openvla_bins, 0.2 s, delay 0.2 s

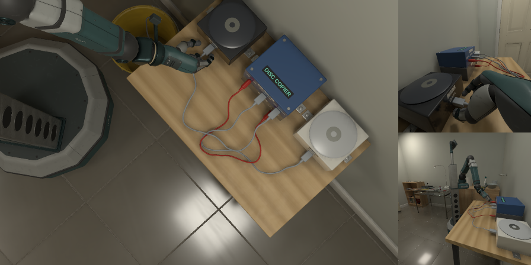R 12 -224 1365, 56 -42 72, 68 72 -11, 20, tips 15 22 124, 15 72 125, 6 43 73. Base. Camera 1373, 1 -10 -100

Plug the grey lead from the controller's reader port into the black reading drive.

106 133 102 116 126 125 53 128 128 128 128 128 128 128 128 128 128 128 128
